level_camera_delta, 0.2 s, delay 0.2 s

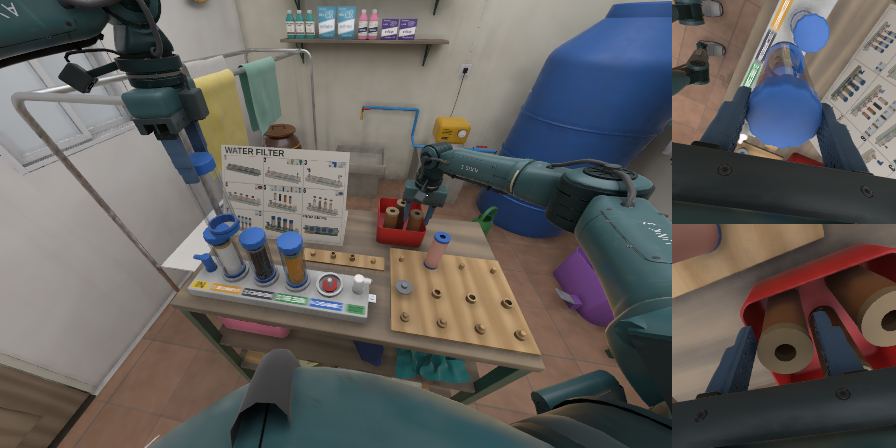R 250 456 532, -1 100 1, -96 -1 29, 52. L -237 183 352, 0 100 0, -11 0 99, 57. Base. Head -13 42. Camera 560, 0 67 74, 100 0 0

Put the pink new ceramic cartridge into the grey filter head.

R500479500 L500500500500500500490
